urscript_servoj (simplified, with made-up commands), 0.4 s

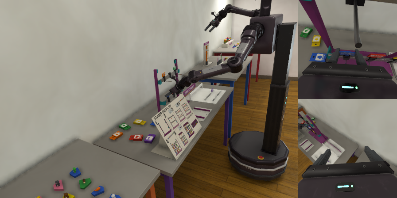R joints 116 60 -94 90 -59 23 83, 628 -222 582, 51 54 -66, 75 -66 4, 110. L joints 1 54 4 62 -29 -2 48, 566 624 181, 79 10 -60, 12 -99 0, 48. Torso joints 848. Base. Camera -366 1824 800, 64 -66 -39, -75 -65 -11
right: servoj([2.0202, 1.0496, -1.6339, 1.5633, -1.0332, 0.3981, 1.4559])
right: rq_move(0)
left: servoj([0.0154, 0.9361, 0.0631, 1.0882, -0.5062, -0.0431, 0.8440])
left: rq_move(144)
set_torso([0.848])
set_base([0.000, 0.000, 0.0000])

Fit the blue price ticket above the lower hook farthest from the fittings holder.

left: servoj([0.0160, 0.9183, 0.0611, 1.0660, -0.4766, -0.0101, 0.8230])
left: rq_move(146)
set_base([0.000, 0.000, 0.0003])
